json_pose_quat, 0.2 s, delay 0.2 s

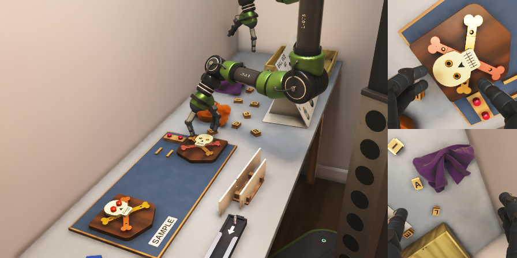R 737 -134 239, 31 4 -95, 94 12 31, 126, tips 0 -75 146, 12 74 147, -12 74 147. L 406 337 83, -1 0 -100, 12 99 -1, 69, tips 0 44 145, 12 -43 147, -12 -43 147. Base. Camera -636 1065 815, 72 -48 -50, -57 -82 -4
{"right": {"position": [0.737, -0.134, 0.239], "rotation": [0.104, 0.655, 0.740, 0.116], "gripper": 0.126, "thumb": [0.000, -0.075, 0.146], "index": [0.012, 0.074, 0.147], "middle": [-0.012, 0.074, 0.147]}, "left": {"position": [0.406, 0.337, 0.083], "rotation": [0.004, -0.062, -0.998, 0.003], "gripper": 0.069, "thumb": [0.000, 0.044, 0.145], "index": [0.012, -0.043, 0.147], "middle": [-0.012, -0.043, 0.147]}, "base": [0.000, 0.000, 0.000]}

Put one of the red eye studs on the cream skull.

{"left": {"gripper": 0.117, "thumb": [0.000, 0.070, 0.147], "index": [0.012, -0.071, 0.147], "middle": [-0.012, -0.068, 0.148]}}
